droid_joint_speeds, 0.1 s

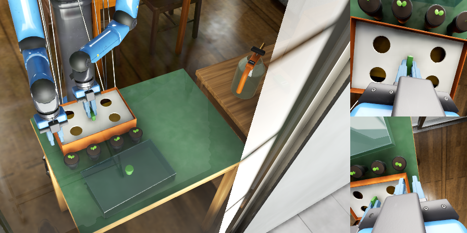R joints 4 11 100 1 -105 -9, 524 -245 143, 13 1 -99, 8 -100 0, 22. L joints -51 6 94 -16 -88 54, 402 -84 79, 34 2 -94, 7 -100 0, 14. Torso joints 786. Base. Camera 1316 -313 1239, -52 36 -77, 43 89 12

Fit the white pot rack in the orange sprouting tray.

[0.00, 0.01, -0.02, 0.00, 0.01, 0.00, 0.76, -0.03, 0.01, -0.08, 0.00, 0.05, 0.05, 1.00, 0.000, 0.000, 0.000, 0.00]
